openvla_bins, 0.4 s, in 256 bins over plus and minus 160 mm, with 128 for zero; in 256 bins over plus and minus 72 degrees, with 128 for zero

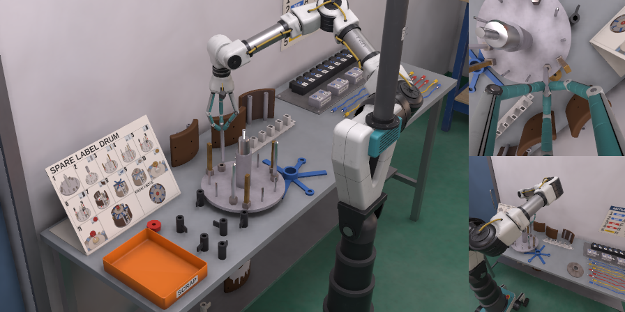R -43 -100 2363, -1 83 56, -89 -26 37, 6, tips 0 -9 198, 8 5 200, -8 5 199. Base. Camera 1463, 1 -83 -56

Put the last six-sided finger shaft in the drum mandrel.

128 130 130 128 128 128 34 128 128 128 128 128 128 128 128 128 128 128 128
